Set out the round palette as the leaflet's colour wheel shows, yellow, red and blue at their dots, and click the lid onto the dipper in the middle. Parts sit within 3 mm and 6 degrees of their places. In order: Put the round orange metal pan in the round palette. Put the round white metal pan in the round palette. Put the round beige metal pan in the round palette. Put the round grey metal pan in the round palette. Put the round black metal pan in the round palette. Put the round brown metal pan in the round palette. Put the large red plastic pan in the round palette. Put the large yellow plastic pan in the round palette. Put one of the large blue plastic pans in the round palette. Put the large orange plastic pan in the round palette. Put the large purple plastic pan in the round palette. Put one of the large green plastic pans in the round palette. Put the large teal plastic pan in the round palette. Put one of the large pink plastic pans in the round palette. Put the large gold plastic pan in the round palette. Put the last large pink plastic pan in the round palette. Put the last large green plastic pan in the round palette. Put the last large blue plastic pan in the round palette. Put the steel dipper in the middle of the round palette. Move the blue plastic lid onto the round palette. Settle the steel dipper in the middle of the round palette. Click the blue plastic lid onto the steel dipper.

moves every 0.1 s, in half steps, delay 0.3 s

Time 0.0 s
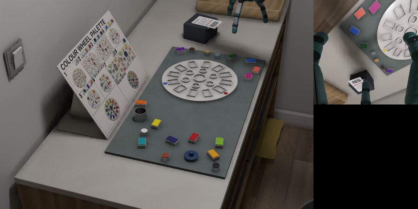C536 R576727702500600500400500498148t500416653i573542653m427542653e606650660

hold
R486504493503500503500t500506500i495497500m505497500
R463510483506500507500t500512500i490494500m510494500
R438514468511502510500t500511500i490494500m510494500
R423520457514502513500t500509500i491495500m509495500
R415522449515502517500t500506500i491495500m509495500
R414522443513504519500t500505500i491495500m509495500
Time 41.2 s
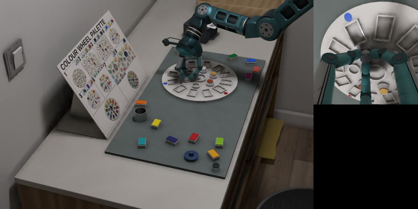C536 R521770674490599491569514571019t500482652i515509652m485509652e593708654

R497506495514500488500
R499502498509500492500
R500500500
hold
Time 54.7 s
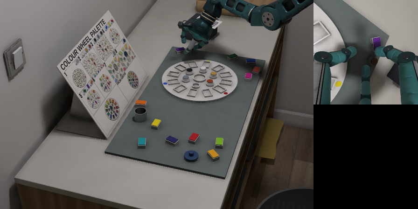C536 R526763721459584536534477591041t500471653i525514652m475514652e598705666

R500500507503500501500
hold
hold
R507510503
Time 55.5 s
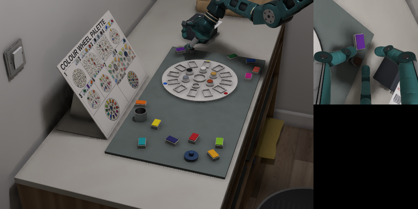C536 R527764730454577544532468589041t500471653i525514652m475514652e600704669

R503518501
R500514500
R500510500
R500506500
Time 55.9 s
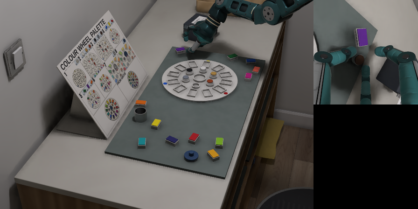C536 R529770731454577544532468589041t500471653i525514652m475514652e600703671

hold
hold
R501498502t500503500i498499500m502499500
Rt500505500i493496500m507496500
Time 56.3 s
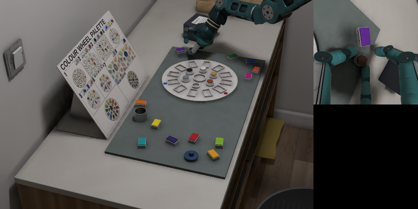C536 R529772731454577544532468589041t500471653i525514652m475514652e600702671

R500500500t500505500i492495500m508495500
Rt500505500i496498500m504498500
Rt500505500i496498500m504498500
Rt500501500i499500500m501499500
Rt500503498i495497498m506497498
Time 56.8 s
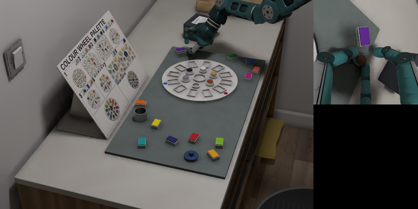C536 R529771732454577544533468589031t500475653i520512652m480512652e600701672

Rt500506497i492495496m510494495
Rt500508496i490494495m511494494
R499496498t500508497
R499482498501500502500t500509497
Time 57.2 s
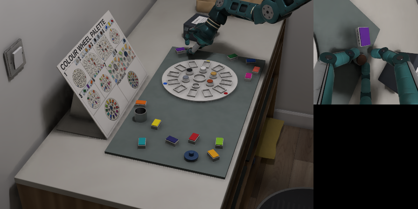C536 R529771732454577544532468589026t500477653i517510652m482511653e599701672

R500468490m509495496
R501464466501494502500
R499466438503488501500
R498470416502486499500
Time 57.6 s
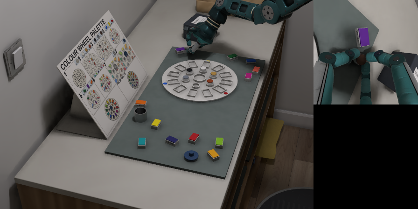C536 R529770731454577545533468589017t500478652i508504647m484509651e600702671

R499474406499486498500
R498482402498488497500
R498488402498488497500
R498492402497488495500
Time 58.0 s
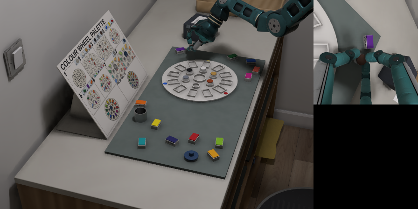C536 R529762719451576542527467591016t500478652i507504647m483510652e605711661

R498496402495490493500
R498502402495492493500
R498508405494490492500
R498512405493490493500
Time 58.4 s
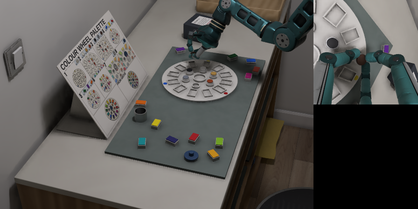C536 R529759698449578536517468593016t500478652i507504647m483510652e609718649

R498516409493492493500
R500518425494494492500
R499516442495496493500
R500510468
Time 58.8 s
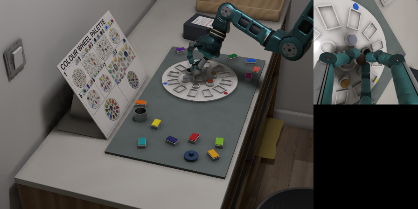C536 R529760676452582530509471595016t500478652i507504647m483510652e612721640

R499502491497498499500
hold
hold
R502506503
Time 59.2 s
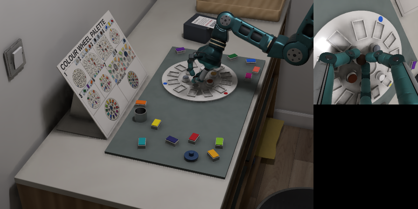C536 R529764663455585526505473596016t500478652i507504647m483510652e613722635

R503512505
R502516503
R500516500
R500514500
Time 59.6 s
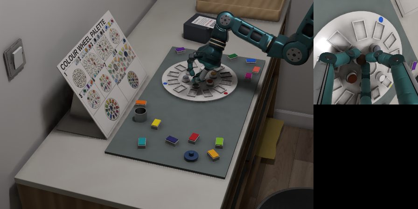C536 R529764664455585525505474596016t500478652i507504647m483510652e613722636

R500512500
R498508501
R497504502
R498502501505500507500
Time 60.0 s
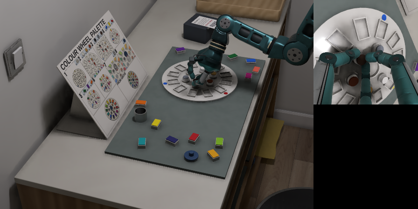C536 R529767664455585525505474596016t500478652i507504647m483510652e614722636

R502502499507500514500
R505504497510500518500
R506506498510500518500
hold
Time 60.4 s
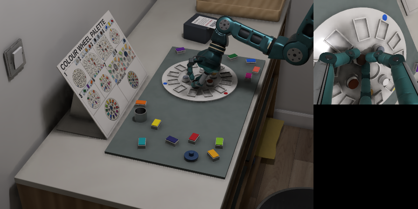C536 R528769664453584526505473596016t500478652i507504647m483510652e614722635

R500502500502500503500
hold
R500500500
Rt500507497m507496497
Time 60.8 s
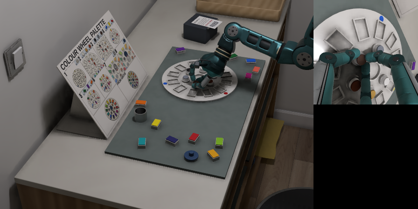C536 R529769664444577531508468595016t500478652i507504647m483510652e621724632

R500502500t500502499m502498499
Rt500499500m499500500
Rt500499500i501501500m499501500
Rt500499500i502501500m498501500
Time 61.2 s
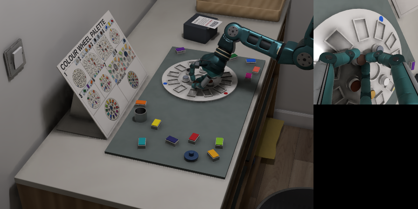C536 R529769664444577531508468594016t500478652i507504647m483510652e621724632

R500500500t500498499i503502500m497502500
R500494500t500495500i508505502m493504501
R499480496499500498500t500493499i513507503m490506501
R498468487498496497500t500496500i513507504m493504501
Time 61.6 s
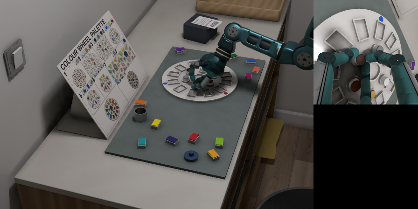C536 R529769664444577531508468594019t500476653i508504647m483510651e621724632

R496474459496490491500t500499500i510506503
R493486430494482485500i506504502m500500501
R492494414493478478500
R492498411491476477500i502501501
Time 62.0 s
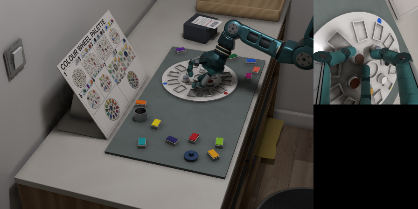C536 R529766663445578530507469595038t500470652i519511650m475515652e620724632

R491500409493476476500
R492500411496476476500
R492498411497478475500
R491498409497478475500
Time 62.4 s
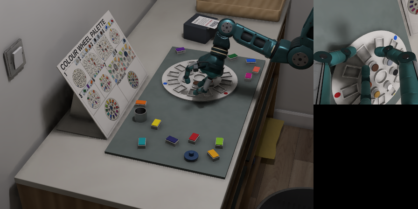C536 R528764645453586518488474596042t500470652i525514652m474515653e614723631

R491498409499480474500
R491498409500480471500
R490498407501482470500
R489498406502486472500
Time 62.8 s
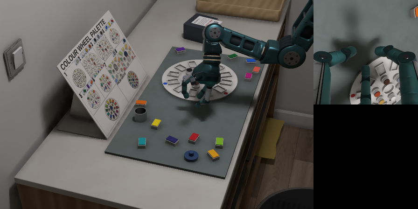C536 R527764625468594510468479592042t500470652i525515652m475515653e604720628

R491500412502490472500
R493500422504492471500
R497498439505496475500
R498496455503498483500
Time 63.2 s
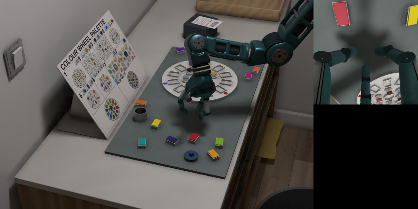C536 R525764605488599509452486587042t500470652i525515652m475515653e590712620

R500498478502500492500
R501500494
hold
hold
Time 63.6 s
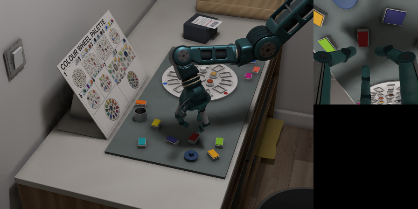C536 R525764591506599512447492585042t500470652i525515652m475515653e577701612

R500510500
R499522498500498500500
R499526498
R500524500
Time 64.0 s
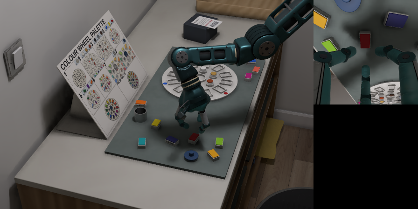C536 R525764590506599512447493585042t500470652i525515652m475515653e577701611

R502522499498500501500
R502518499
R500514500
R498510501
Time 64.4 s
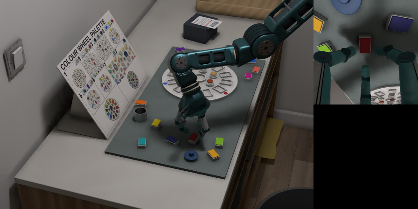C536 R525769590507599513447493584042t500470652i525515652m475515653e576700611

hold
hold
hold
hold
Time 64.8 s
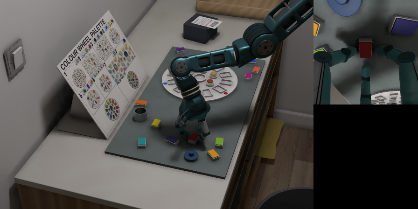C536 R525772590506599512447493584042t500470652i525515652m475515653e575699611

R502500499t500505500i496497500m505497499
Rt500511500i491495500
Ri494497500m505497499
Rt500505500i496498500m504498500
Rt500499500i499500500m504498500
hold
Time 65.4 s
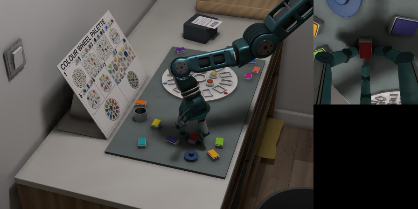C536 R525772589506599512447493584034t500475653i522513652m478513652e575699611

Rt500505498i495497498m502499498
Rt500509497i491495496m505497497
Rt500511496i488493494m508495495
R500498500
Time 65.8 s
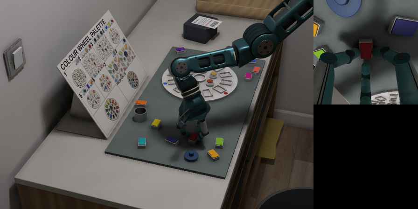C536 R525772589506599512447493584028t500478653i520511653m481511652e575699611

R501482504m505497498
R503466512503504501500m502499500
R514468534508518504500
R527478557513532505500
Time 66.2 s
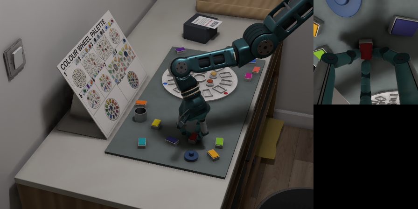C536 R525772589506599512447493584019t500481652i519511652m489506648e575699611

R535484573515542504500
R534486578515550504500
R532490575514554503500
R530492569511554502500
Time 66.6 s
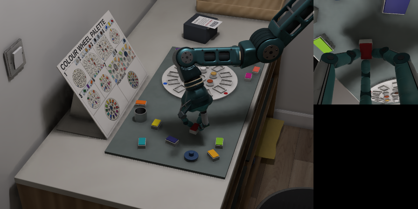C536 R527767595505599515455489588018t500481652i519511652m491505648e583707614

R528494566510554500500
R527496564507554500500
R527496561504554499500
R526498560504556499500
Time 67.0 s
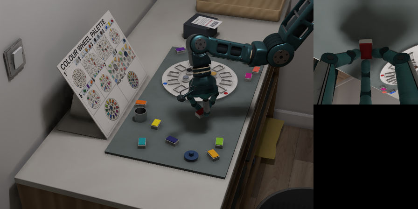C536 R535763613510597522496478597018t500481652i519511652m491505648e593715621

R525498558503554501500
R524500556503554501500
R524500556500554500500
R524502556498554501500
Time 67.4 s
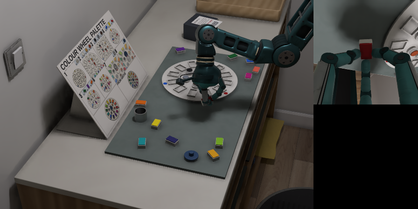C536 R541763627520596520536474590018t500481652i519511652m491505648e600718626

R524502554498554501500
R523502552499554503500i488494495
R522504553499554503500i488495495
R522504550497552502500i488495495
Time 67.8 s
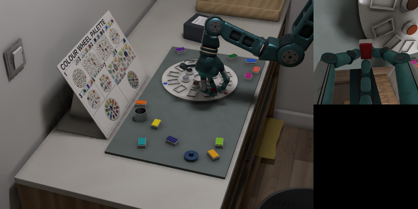C536 R547763639526596510569475568018t500481652i519511652m491505648e606720631

R518504541497544502500i488495495
R514504531498532501500i488495495
R507502517501518502500i488495495
Ri488495495
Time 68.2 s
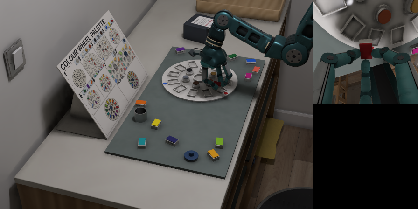C536 R552763650525597497591477535018t500481652i519511652m491505648e612722634

R500500500i488495495
Ri488495495
R500502500i488495495
R502506499500504500500i488495495
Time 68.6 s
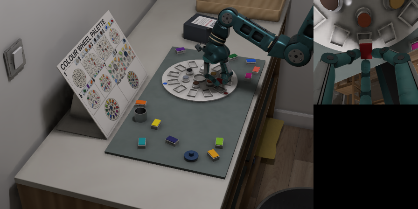C536 R553764654523597492596479520018t500481652i518511652m491505648e614722634

R502510499501508502500i488495495
R502514499i488495495
R500514500i488495495
R500514500i488495495
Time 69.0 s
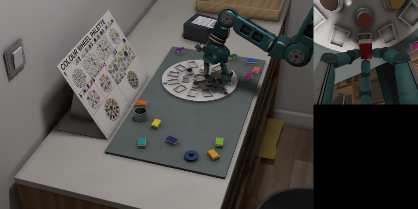C536 R553765654523597492596479519018t500481652i518511652m491505648e614722634

R499514498i488496495
R496508501i488496495
R494504502i488496495
R497502499498500508500i488496495
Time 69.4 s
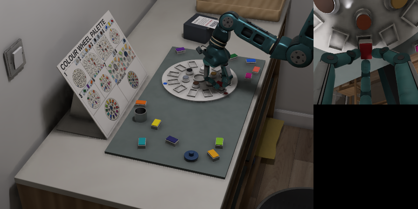C536 R554768654522597492596479517018t500481652i518511652m491505648e616723634

R503504501499500516500i488496495
R506506501496500519500i488496495
R506506501496500519500i488496495
R503504501i488496495
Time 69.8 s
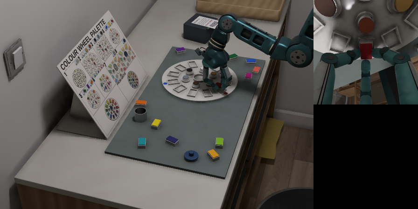C536 R553769654520598492597481517018t500481652i519511652m491505648e616723633

Ri488496495
Ri488496495
R500502500i488496495
Rt500507498i491497497
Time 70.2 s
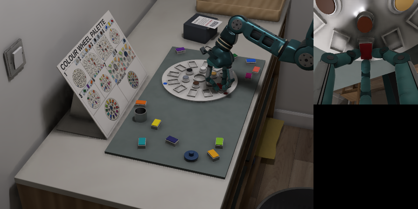C536 R554770654508599490598493517018t500481652i518511652m491505648e623725631

Rt500502499i497499499
R500504500t500499500i501500500
R500502500i501501500m499501500
Rt500499499i502501500m498501500
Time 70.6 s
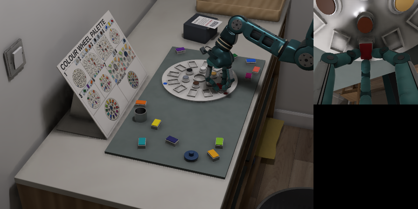C536 R554770654508599490598493517018t500480652i518511652m491505648e623725631

R500500500t500498499i503502500m497502500
R500496500t500494499i506504500m493504501
R500480500t500494500i507504501m490506503
R499460503501498502500i504502501m490506504
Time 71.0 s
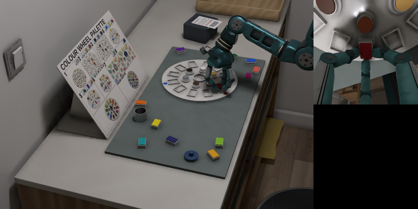C536 R554770654509599490598493517021t500478653i519511652m490506648e623725631

R498440508504494502500i500500501m492504503
R497426514508490502500
R497420517511486502500
R497420517511484502500m498501501
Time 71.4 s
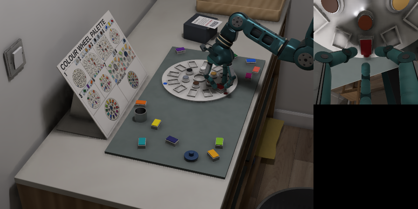C536 R553766654508599490598494518036t500472652i525515652m481511650e622724632

R499430513510486500500
R500448510507490500500
R499470506504494499500
hold
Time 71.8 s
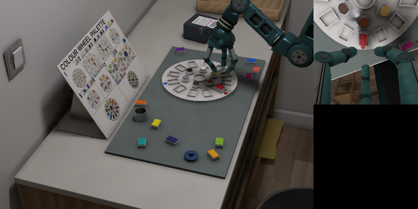C536 R553749658506600499596495527039t500472652i524514653m477513652e616723635

hold
hold
R500506500
R500518500e500518500
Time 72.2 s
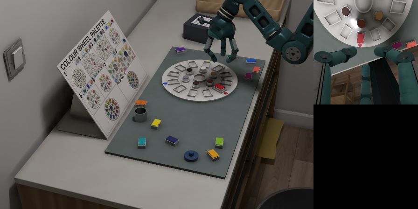C536 R553741659506600503595494531039t500472652i524514653m476514653e613722637

R500534500e498536501
R500546500e500544500
R498550501e503544498
R500548500e503542498
